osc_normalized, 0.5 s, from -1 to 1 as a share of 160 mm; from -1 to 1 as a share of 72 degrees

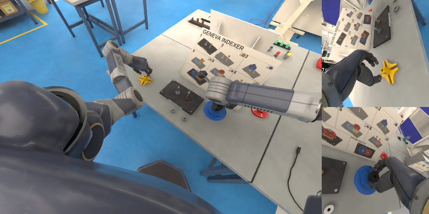R 489 -82 141, 0 0 -100, 80 -60 0, 34, tips 15 22 124, 24 72 126, 6 72 125, -10 41 56, -22 41 51. L 580 378 68, 36 3 -93, -25 97 -6, 36, tips 14 -21 124, 24 -72 125, 6 -72 125, -10 -40 66, -22 -39 59. Camera 95 30 662, 45 22 -87, 43 -90 0

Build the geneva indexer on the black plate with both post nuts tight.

[0.105, 0.297, 0.102, 0.004, 0.001, 0.279, 0.60, 0.006, 0.017, -0.006, 0.000, 0.000, 0.000, 0.000, -0.007, -0.006, -0.006, 0.011, -0.004, 0.000, 0.000, 0.000, 0.000, 0.000, 0.000, 0.000, 0.000, 0.000, 0.26, 0.000, 0.000, 0.000, 0.000, 0.000, 0.000, 0.000, 0.000, 0.000, 0.000, 0.000, 0.000, 0.000, 0.000, 0.000]
